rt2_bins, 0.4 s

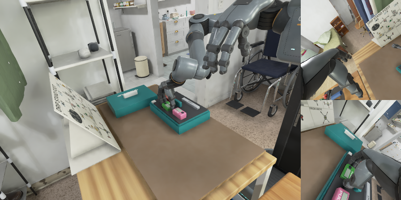R 584 -321 909, 1 0 -100, -3 -100 0, 50, tips 16 12 124, 26 78 125, 6 78 125, -14 43 56. L 607 -9 1187, 0 0 -100, -100 0 0, 96, tips 17 13 122, 29 -106 123, 6 -107 125, -18 -107 121. Camera 953 249 1330, -39 -77 -50, -85 51 -13

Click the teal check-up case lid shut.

0 128 128 132 128 128 128 105 129 127 128 128 131 128 128 131 128 128 126 133 128 128 128 128 128 128 0 128 128 128 128 128 128 128 128 128 128 128 128
